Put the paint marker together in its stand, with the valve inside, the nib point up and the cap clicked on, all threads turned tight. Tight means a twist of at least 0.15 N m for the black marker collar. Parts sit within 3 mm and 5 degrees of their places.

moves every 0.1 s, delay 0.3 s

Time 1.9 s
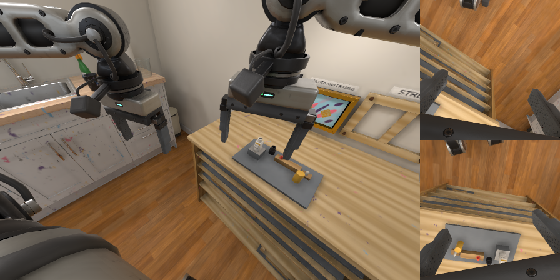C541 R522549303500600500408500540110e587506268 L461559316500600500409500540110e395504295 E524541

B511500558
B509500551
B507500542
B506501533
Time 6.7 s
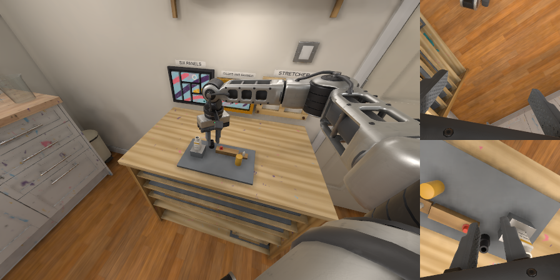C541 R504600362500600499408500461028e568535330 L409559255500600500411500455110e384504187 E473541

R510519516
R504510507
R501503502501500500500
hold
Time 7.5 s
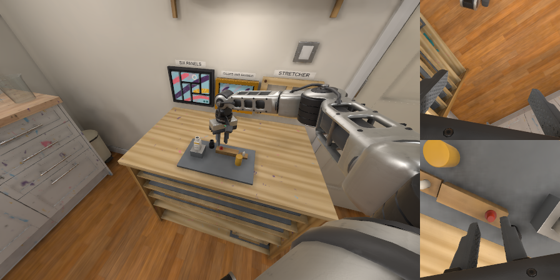C541 R514613376500600500407500462028e567541329 L409560255500600500411500455110e384504187 E473541

R500514500
R500508500
hold
hold
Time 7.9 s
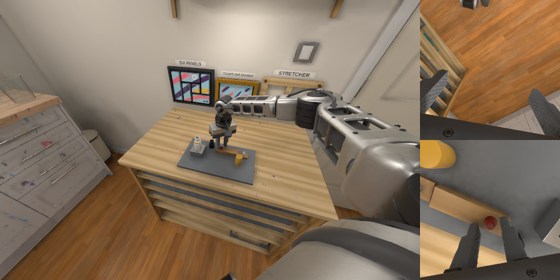C541 R514619375500600500407500462028e566544329 L409560255500600500411500455110e384504187 E473541

hold
R500499500500500500479
hold
hold
hold
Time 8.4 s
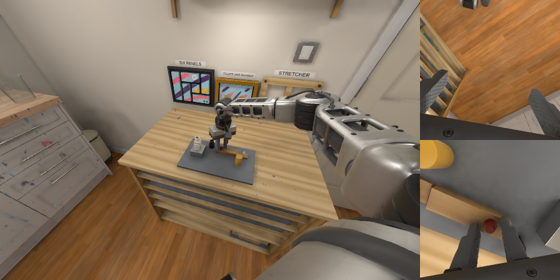C541 R514620375500600500407500462028e565545329 L409560255500600500411500455110e384504187 E473541

R500491500500501500500
R500476500500502500496
R495462500500504500500
R487455499500507500500
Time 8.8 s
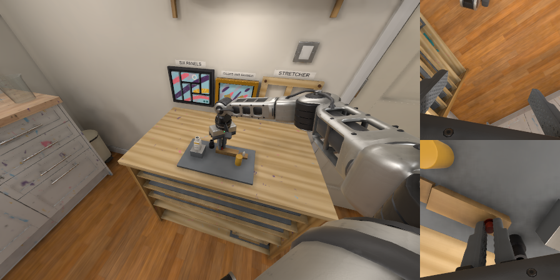C541 R514620375500600500407500462011e565544329 L409560255500600500411500455110e384504187 E473541

R474457497500510500500
R461465497500513500500e473482506
R455474497500515500500e464487506
R455480497500516500500e461491505
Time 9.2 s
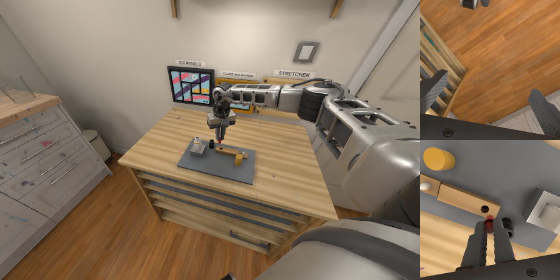C541 R511606375500600500405500468011e566539330 L409559255500600500411500455110e384504187 E473541

R462488497500514500500
R473496498
R485501499500502500500
R494501500
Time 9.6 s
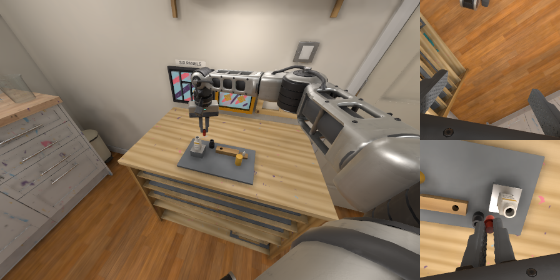C541 R492592374500600500400500492011e552533332 L409559255500600500411500455110e384504187 E473541

hold
hold
R500501500
R500503500
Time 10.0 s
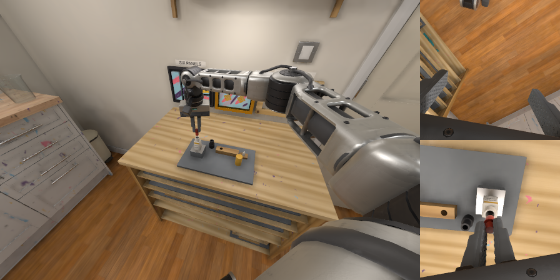C541 R486592373500600500400500496011e545533332 L409560255500600500411500455110e384504187 E473541

R500505500
R501506500
R500506500
R500505500
R500505500
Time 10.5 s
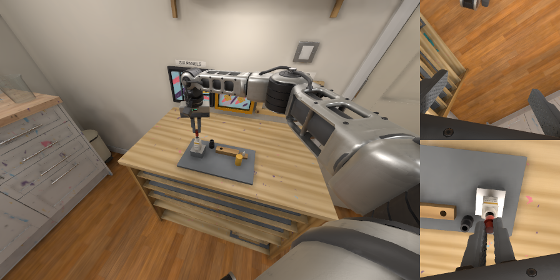C541 R486594373500600500400500496011e545533332 L409560255500600500411500455110e384504187 E473541

R500506500
R500506500
R500506500
R500505500
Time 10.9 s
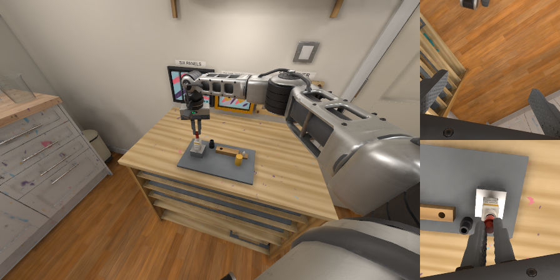C541 R486596373500600500400500496011e545534332 L409560255500600500411500455110e384504187 E473541

R500505500
R500506500
R500506500
R500505500
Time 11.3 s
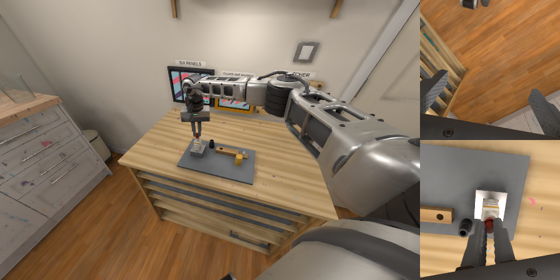C541 R486598373500600500400500496011e544535332 L409560255500600500411500455110e384504187 E473541

R500503500
hold
hold
R500501500500501500529
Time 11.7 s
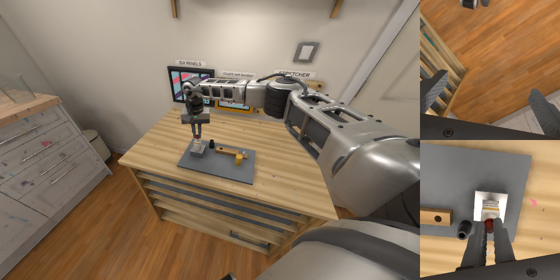C541 R486601373500600500400500496011e544537332 L409560255500600500411500455110e384504187 E473541

hold
R500501500500500500500
hold
R500492500
R500478500
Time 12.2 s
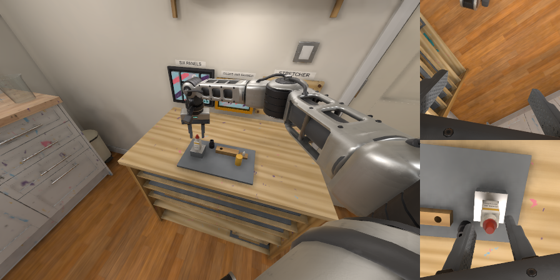C541 R486601373500600500400500496040e544537332 L409560255500600500411500455110e384504187 E473541

R504472503
R510478507
R519495513
R527516519
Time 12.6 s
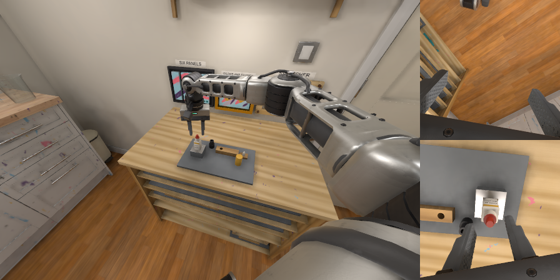C541 R486595373500600500400500496040e545535332 L409560255500600500411500455110e384504187 E473541

R531533522
R528541520
R520539514
R510532507
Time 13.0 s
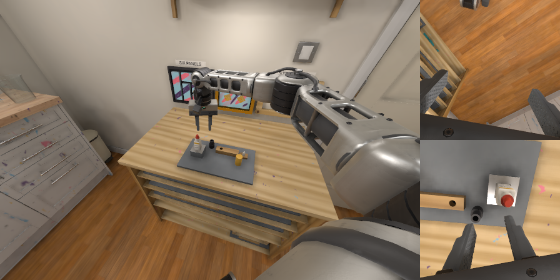C541 R495596380500600500400500496040e548534332 L409560255500600500411500455110e384504187 E473541

R503520503
R500509501
hold
hold
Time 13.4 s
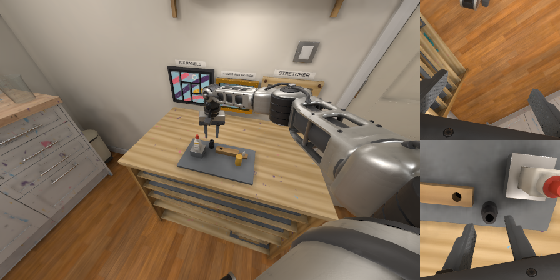C541 R502611385500600500400500496040e549542332 L409559255500600500411500455110e384504187 E473541

R500509499
R501517499
R501520499
R500515500
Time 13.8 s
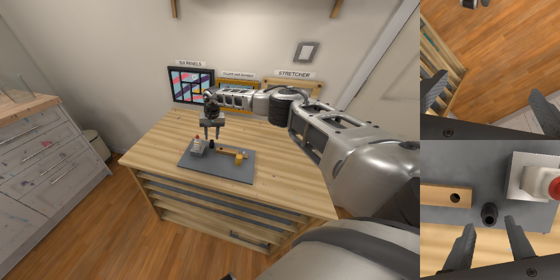C541 R502613385500600500400500496040e548543331 L409560255500600500411500455110e384504187 E473541

R500509500
hold
hold
hold
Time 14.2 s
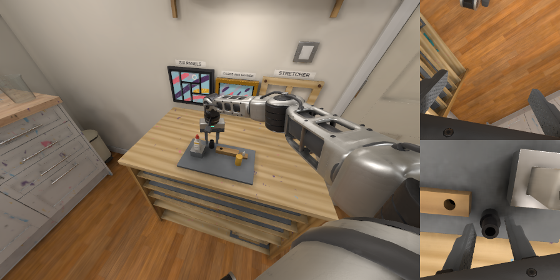C541 R502620385500600500400500496040e547546331 L409560255500600500411500455110e384504187 E473541

R499499500500500500460
hold
R500500500
hold
R500492500
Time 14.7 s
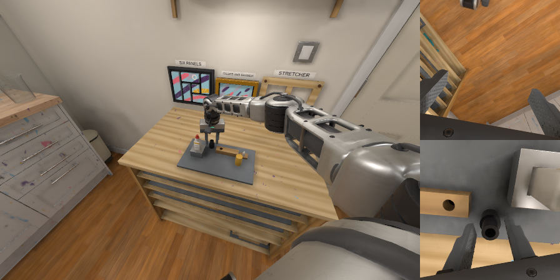C541 R502620385500600500400500496026e547547331 L409560255500600500411500455110e384504187 E473541

R499478499500498500500
R495465497500495500500
R490458492500491500500
R483455488500488500500
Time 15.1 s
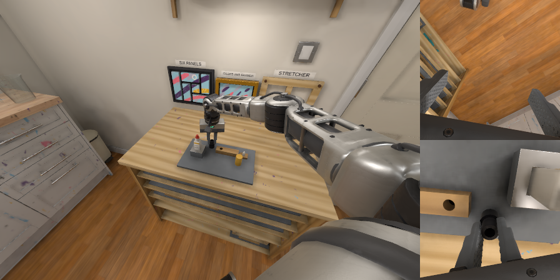C541 R502619385500600500400500496020e547546331 L409560255500600500411500455110e384504187 E473541

R480455486500487500500
R478458485499487500500
R478462485499486500500
R480471486500486500500
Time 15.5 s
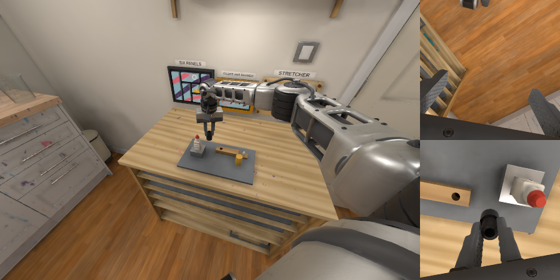C541 R498602382500600501401500484020e550538332 L409560255500600500411500455110e384504187 E473541

R484484489500490500500
R490498493500494500500
R494510496500497500500
R497513498500498500500
